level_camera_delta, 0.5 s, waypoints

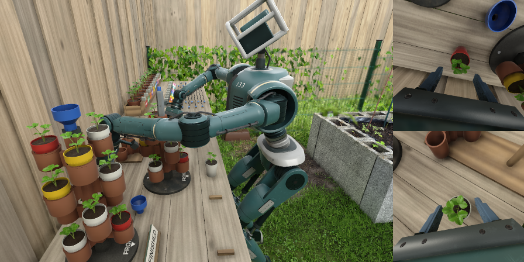R -176 538 1236, -33 87 -37, -74 0 67, 75. L -343 482 694, -26 97 -1, 4 0 -100, 72. Base. Camera 611, -1 41 91, 100 2 0

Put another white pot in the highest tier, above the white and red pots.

R500506500500500500478 L500500500 B500500500
